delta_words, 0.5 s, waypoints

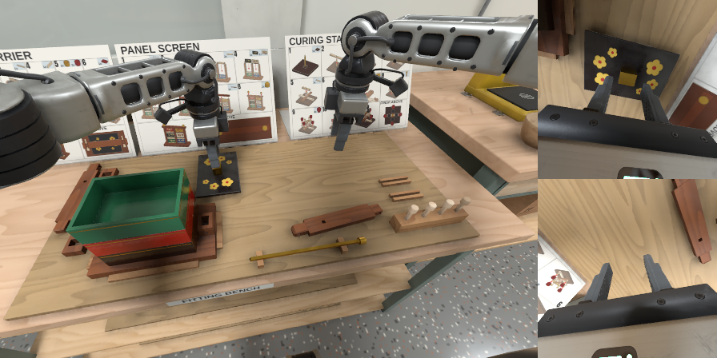R 161 313 437, 0 100 0, -8 0 -100, 50. L -136 368 436, 0 100 -1, -17 1 98, 44. Base. Head -10 46. Camera 447, 0 72 69, 100 0 0

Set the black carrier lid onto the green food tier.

R right 0 cw 1 L left 1 down 36 tipaway 0 B500500500 E500500
